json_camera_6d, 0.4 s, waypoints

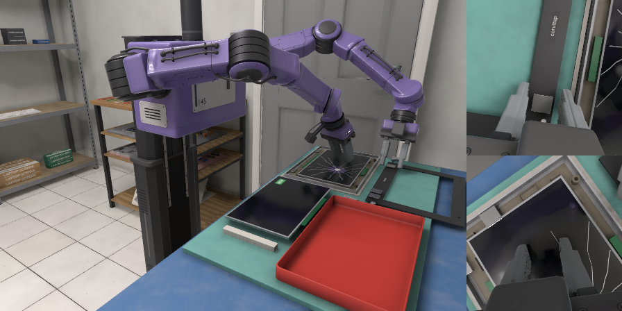R 353 -2 1046, 41 74 54, 53 29 -80, 38. L 473 22 977, -25 97 0, -83 -21 51, 38. Base. Camera 400, -1 -94 -35
{"right": {"position": [0.353, -0.002, 1.046], "rotation": [0.742, -0.611, 0.276, 0.532, 0.287, -0.797], "gripper": 0.038}, "left": {"position": [0.473, 0.022, 0.977], "rotation": [-0.495, -0.130, -0.859, -0.833, -0.209, 0.511], "gripper": 0.038}, "base": [0.000, 0.000, 0.000]}

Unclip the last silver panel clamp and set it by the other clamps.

{"right": {"position": [0.354, 0.001, 1.048], "rotation": [0.742, -0.608, 0.281, 0.535, 0.284, -0.796], "gripper": 0.038}, "left": {"position": [0.470, 0.002, 0.975], "rotation": [-0.496, -0.129, -0.859, -0.833, -0.208, 0.512], "gripper": 0.038}, "base": [0.000, 0.000, 0.000]}
